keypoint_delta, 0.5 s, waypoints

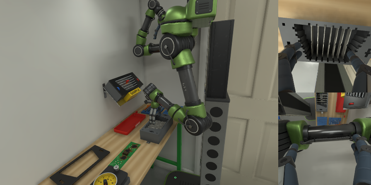R 194 -42 1221, 0 100 0, -92 0 40, 126, tips 0 -75 146, 12 74 147, -12 74 147. L 85 506 961, 0 100 0, 50 0 86, 111, tips 0 65 146, 12 -63 147, -12 -64 147. Base. Camera 1471, -2 31 95, 100 7 0

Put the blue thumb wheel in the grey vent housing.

R500500500500500500500500500 L536508571480500467519500533t500480499i500520498m500521498 B500500500
